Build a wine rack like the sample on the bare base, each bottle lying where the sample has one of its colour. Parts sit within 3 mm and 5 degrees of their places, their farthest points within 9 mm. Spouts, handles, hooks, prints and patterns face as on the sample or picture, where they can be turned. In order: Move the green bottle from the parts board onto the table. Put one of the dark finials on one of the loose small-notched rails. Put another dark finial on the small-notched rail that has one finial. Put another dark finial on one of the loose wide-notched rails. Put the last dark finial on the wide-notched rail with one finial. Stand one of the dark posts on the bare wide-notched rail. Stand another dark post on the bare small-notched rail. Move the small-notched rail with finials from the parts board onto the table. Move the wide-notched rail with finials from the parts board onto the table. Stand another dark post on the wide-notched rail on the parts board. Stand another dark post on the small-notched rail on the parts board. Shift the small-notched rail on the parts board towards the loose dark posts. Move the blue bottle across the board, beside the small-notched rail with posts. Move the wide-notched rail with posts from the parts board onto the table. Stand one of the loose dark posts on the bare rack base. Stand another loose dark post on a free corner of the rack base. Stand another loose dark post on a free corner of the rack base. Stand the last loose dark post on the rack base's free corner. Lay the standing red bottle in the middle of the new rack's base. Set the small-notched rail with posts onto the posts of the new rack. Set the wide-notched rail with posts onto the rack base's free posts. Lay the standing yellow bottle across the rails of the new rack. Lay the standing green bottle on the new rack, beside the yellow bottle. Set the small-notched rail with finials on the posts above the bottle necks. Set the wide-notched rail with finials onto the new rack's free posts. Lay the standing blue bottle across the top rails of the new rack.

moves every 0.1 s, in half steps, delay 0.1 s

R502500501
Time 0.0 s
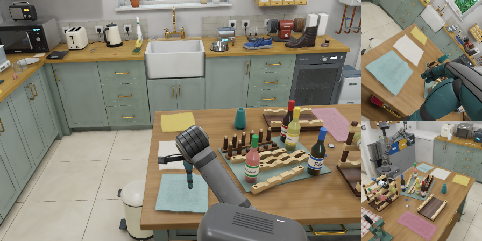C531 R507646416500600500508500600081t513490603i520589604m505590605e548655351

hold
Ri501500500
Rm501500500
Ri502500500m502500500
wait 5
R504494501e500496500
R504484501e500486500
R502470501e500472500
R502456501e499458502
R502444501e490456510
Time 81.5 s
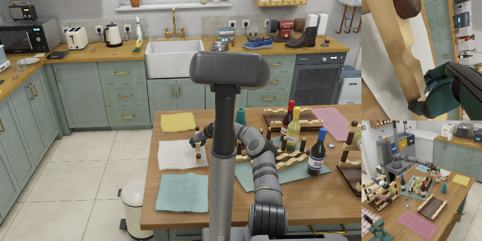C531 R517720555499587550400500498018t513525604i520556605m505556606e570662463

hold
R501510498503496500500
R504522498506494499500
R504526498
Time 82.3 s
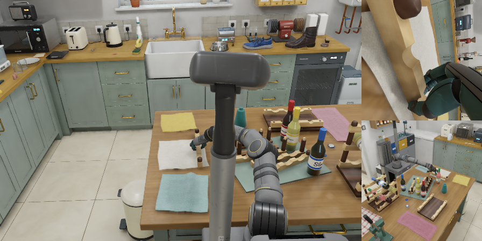C531 R517724554498586552400500496018t513525605i520556605m506555606e572664463

Rt501511497
R501500498
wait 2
Rt500506499i500498500m500497499
Rt500500501i500499500m500499500
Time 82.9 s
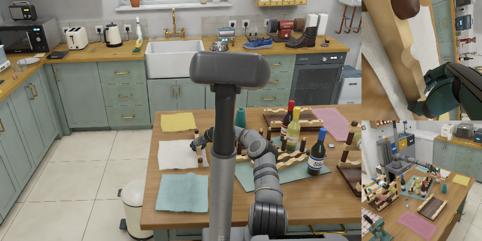C531 R517725554498586552400500496019t513524605i520556605m506556606e572664463

Rt500499500i500501500m500501500
Rt500499500i500502500m500502500
Rt500499499i500503500m500503500
Rt500498500i500503500m500503500
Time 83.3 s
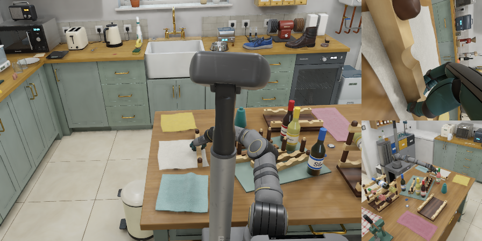C531 R517725554498586552400500496022t512522605i520557606m506557606e572664463

Rt500494500i500505500m500505500
Rt500495500i500502500m500503500
Ri500501500
Rm500500499
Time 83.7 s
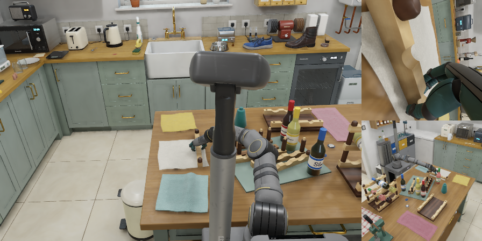C531 R517725554498586552400500496031t512518605i520562606m506562606e572664463

hold
hold
R500486493
R502462477
R516436462500506500500t500497500i500503500m500503501
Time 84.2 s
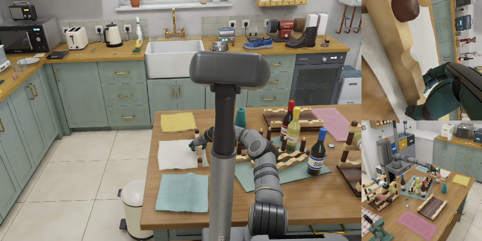C531 R517723553498585552400500496032t512517605i520561606m506561605e573662462

R538422451500514500500
R566420447500524500500m500503500
R589428449499532502500
R606434451499538502500
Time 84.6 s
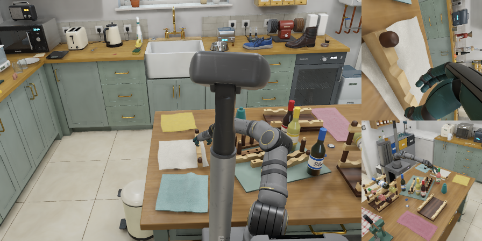C531 R524711546503585552400500505037t512514605i520564606m506564605e579649456

R613438454497542500500
R618444455497542500500
R619450456497544500500
R622460453499544502500
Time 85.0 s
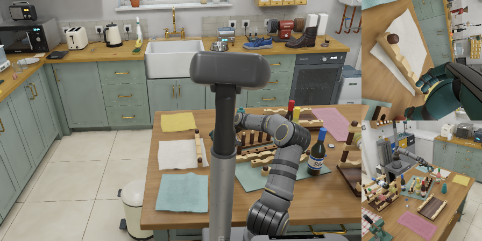C531 R545700538515586549405500530038t512514605i520564606m506565605e586633441

R624470452500546500500
R627484452498546499500
R626500454497546500500
R626514454497546500500
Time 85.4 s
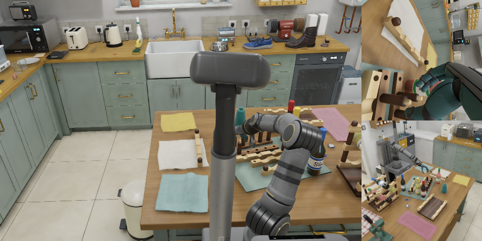C531 R567695530528586543416499555038t512514605i520564606m506565605e587624427

R625528455499546502500
R622538456498544499500
R622546456498544499500
R619550456498542499500
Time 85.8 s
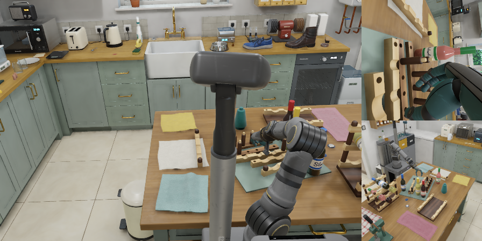C531 R589700522538586533434500576038t512514605i520564606m506565605e587621420

R618552458499542502500
R605554465500536500500
R580556482500524500500
R550548497500512500500
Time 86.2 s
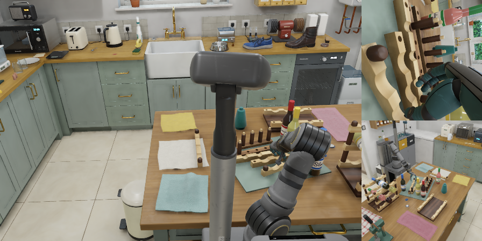C531 R609710515544587523454499589038t512514605i520564606m506565605e590622419

R525528503
hold
hold
R500500500
hold
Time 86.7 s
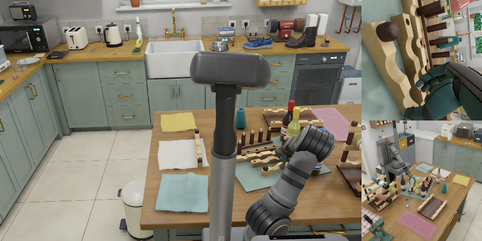C531 R614714515545587522457499590038t512514605i520564606m506565605e594625421

R505510504
R512526507498500499500
R519540511
R523544512
R519538511t501506500i500494500m500495500
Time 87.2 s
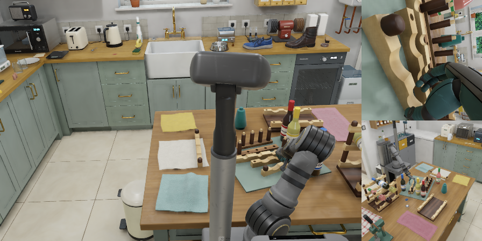C531 R616719516545587521457500590038t512514605i520564606m506565605e597628424

R509522512
R502508511m500495500
Rt500505499i500498500m500498500
Rt500501500m500498500
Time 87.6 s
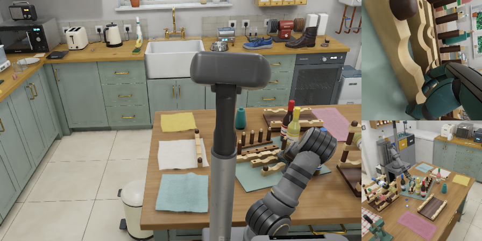C531 R618723518545587521457500590027t513520605i520558606m506560605e599631426

hold
Rt500504500i500495500m500495500
Rt500505500m500495500
Rt500506500i500494500m500495500
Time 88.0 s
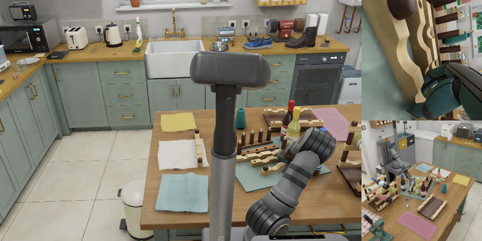C531 R618723518545587521457500590021t513522605i520556606m506556605e599631426

Rt500503499i500498499m500499499
Rt500509497i499495498m499497498
R500502500t501514496i499493498m499495498
R491492496t501511497i499494499m500496499
R474476488
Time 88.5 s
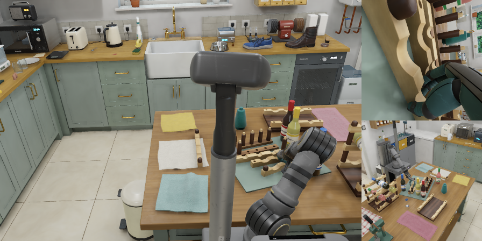C531 R617723518545587521457500590019t513524605i520555606m505555605e598630426

R457458481
R446446475i499494498
R442432477500496500500m499495498
R443414486500488500500t501512497i499493498m499494498
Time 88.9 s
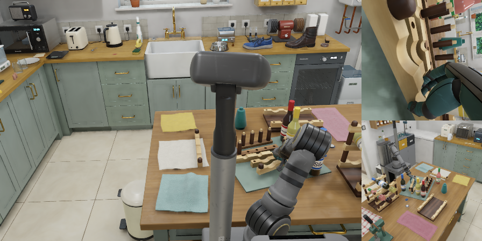C531 R610716514545587521457500590019t513524604i520555606m506556605e593625423

R438404494500482500500t501514496i499492498
R424406502500478500500m500494498
R409410505500476500500
R400414508500474500500e440478471
